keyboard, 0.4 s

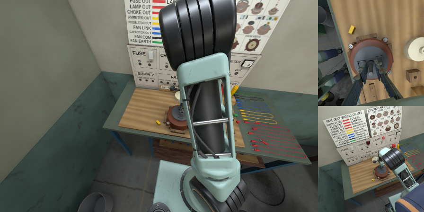R 151 576 428, 0 100 -1, 12 1 99, 25. Base. Camera 722, 0 78 63, 100 0 0

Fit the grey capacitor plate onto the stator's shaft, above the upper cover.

> f1 z10
